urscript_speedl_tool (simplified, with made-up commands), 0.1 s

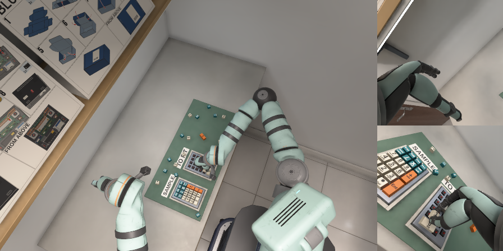R 41 1206 397, 24 97 -10, -88 26 40, 5, tips 13 26 105, 13 50 106, 5 37 59. L -244 811 204, 0 100 0, 92 0 -40, 81, tips 13 10 103, 18 -89 104, 3 -90 105. Base. Camera 2113, -2 89 46, 100 3 0

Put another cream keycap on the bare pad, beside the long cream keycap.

right: speedl(in_tool([0.012, 0.010, 0.003, 0.00, 0.00, 0.00]), a=5)
right: rq_move(255)
right: set_thumb([0.000, 0.000, 0.000])
right: set_index([0.000, 0.000, 0.000])
right: set_middle([0.000, 0.000, 0.000])
left: speedl(in_tool([0.000, 0.000, 0.000, 0.00, 0.00, 0.00]), a=5)
left: rq_move(0)
left: set_thumb([0.000, 0.000, 0.000])
left: set_index([0.000, 0.000, 0.000])
left: set_middle([0.000, 0.000, 0.000])
set_base([0.000, 0.000, 0.00])
